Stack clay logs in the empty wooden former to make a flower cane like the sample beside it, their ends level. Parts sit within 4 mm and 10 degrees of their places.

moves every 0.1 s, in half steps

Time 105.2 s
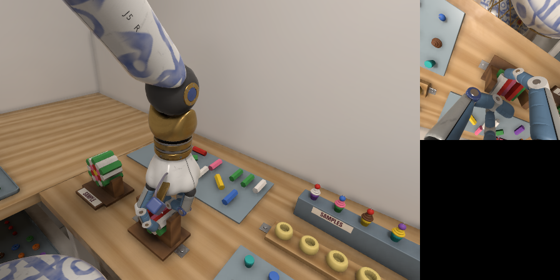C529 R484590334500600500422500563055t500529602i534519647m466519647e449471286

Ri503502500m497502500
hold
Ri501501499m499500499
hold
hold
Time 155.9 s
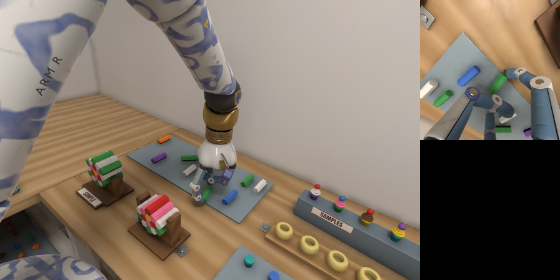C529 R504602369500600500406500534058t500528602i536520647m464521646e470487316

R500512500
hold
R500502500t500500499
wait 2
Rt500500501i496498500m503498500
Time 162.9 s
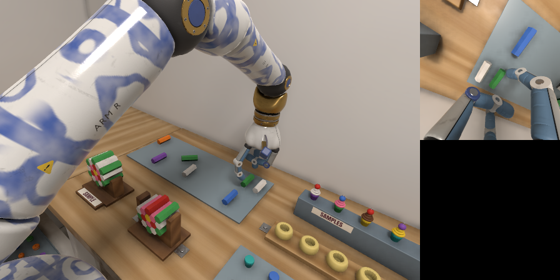C529 R532598384500600500422500562058t500528602i535521647m464521647e483503326

R498534501
R499530498
R499522498t500500499
R500512500
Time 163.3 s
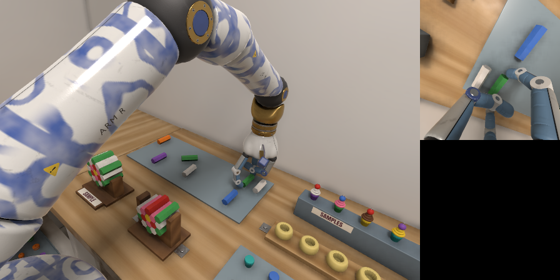C529 R532604383500600500422500562058t500528602i535521647m464521647e484505327

hold
R500502500t500500501
R500500500t500500501
hold
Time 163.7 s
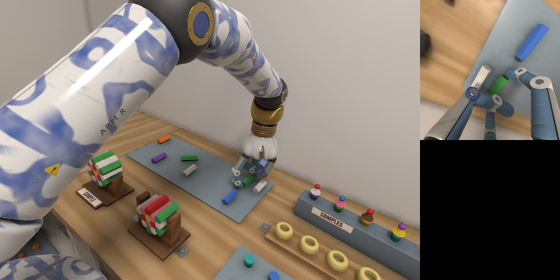C529 R532604384500600500422500562058t500528603i535521647m464521647e484505327

hold
Rt500500499
Ri496498500m505497500
hold
Rt500500501i496498500
Rt500500501i496498500m503498500
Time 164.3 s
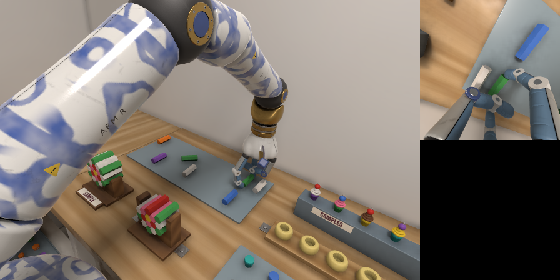C529 R532604384500600500422500562053t500529602i533519647m468519647e484505327

Ri496498500m504497499
Ri496497500m506497499
Rt500500499i496497499
Ri495498500m507498499
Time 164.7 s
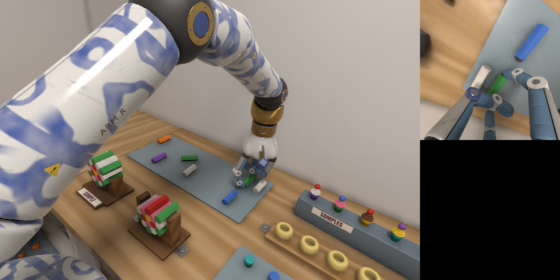C529 R532604384500600500422500562051t500529603i532517647m469516647e484505327

Ri493499499m507500499
Ri492500498
hold
hold
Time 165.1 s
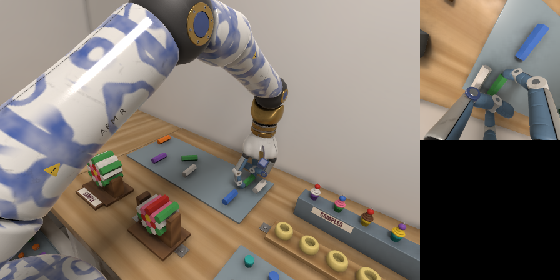C529 R532604384500600500422500562050t500529602i531517647m470517647e484505327

R494482496
R486464490
R463450473
R439444453e446426459
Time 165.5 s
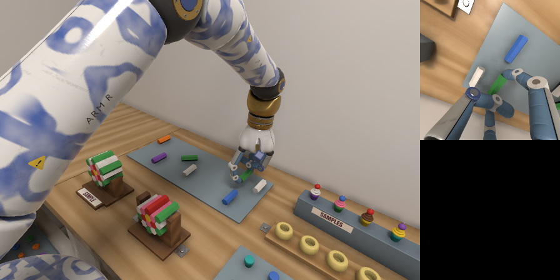C529 R527596380500600500422500562050t500529602i531517647m470517647e481499324

R419444437
R409450432
R406456429498498501500
R403460428
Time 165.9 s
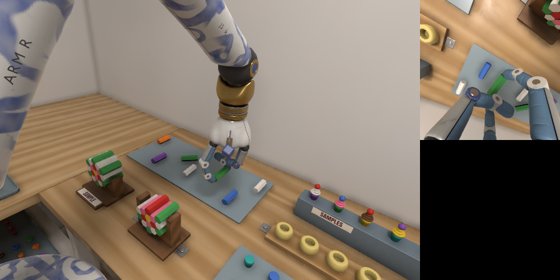C529 R508586365501600501421500562050t500528602i531517647m470517647e466482311

R401464426
R401468428
R404474431499498503500
R408482435
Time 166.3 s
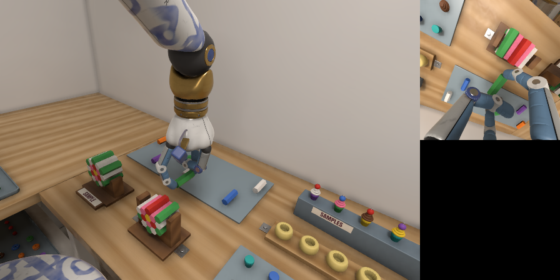C529 R487579351501600501421500561050t500529602i531517647m470517647e452472294

R417494444
R429508459
R450524477
R470532491
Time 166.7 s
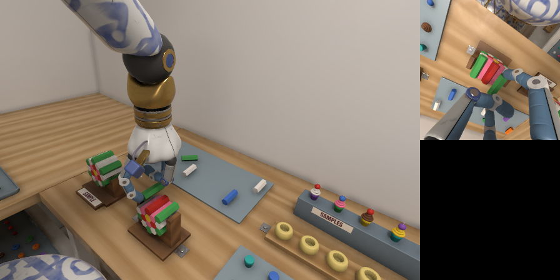C529 R474582343501600501421500561050t500528602i531517647m470517647e445470284

R485528499
R492518503
R496510501
hold
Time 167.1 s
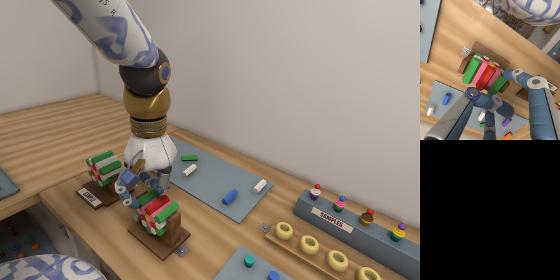C529 R473586344500600500421500561050t500529602i531517647m470517647e446470286

hold
hold
Ri504502500m496502500
hold
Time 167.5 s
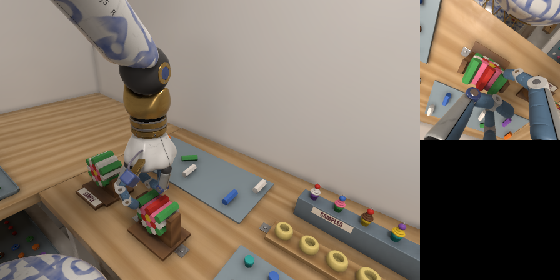C529 R473586344500600500421500561052t500529602i533518647m468518647e446470286

Ri504503500m496503500
Rt500500501i503502500m496503500
Ri501501500
Rm499501500
hold
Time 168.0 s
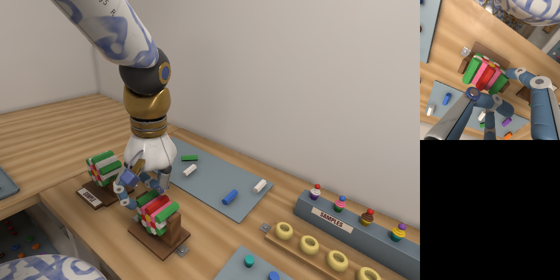C529 R473586344500600500421500561058t500529603i536520647m464520647e446470286

Rt500500499
hold
Rm500500499
hold
Rt500500501i500501500
R500496500
R500480500
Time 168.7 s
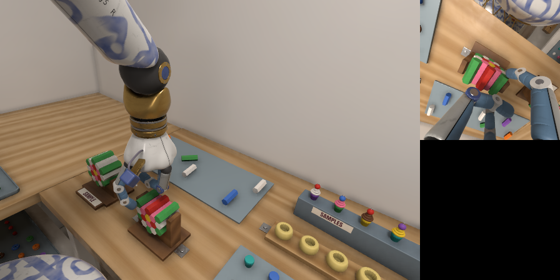C529 R473586344500600500421500561058t500529603i536521647m464520646e445470286

R501462504t500500499
R507448514
R513446531
R524470564500498500500t500500501
